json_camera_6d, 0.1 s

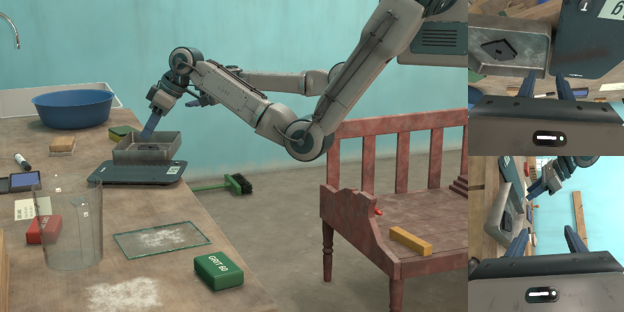R -126 -184 1940, -57 25 -78, -3 -96 -29, 66. L -220 -63 1741, -50 81 30, -11 29 -95, 36. Camera 524, -3 -96 -29
{"right": {"position": [-0.126, -0.184, 1.940], "rotation": [0.820, 0.145, -0.553, -0.026, -0.957, -0.289], "gripper": 0.066}, "left": {"position": [-0.220, -0.063, 1.741], "rotation": [0.861, 0.505, 0.057, -0.105, 0.287, -0.952], "gripper": 0.036}}

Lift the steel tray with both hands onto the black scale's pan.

{"right": {"position": [-0.125, -0.154, 1.948], "rotation": [0.820, 0.145, -0.553, -0.026, -0.957, -0.289], "gripper": 0.066}, "left": {"position": [-0.220, -0.063, 1.741], "rotation": [0.862, 0.505, 0.056, -0.105, 0.286, -0.952], "gripper": 0.036}}
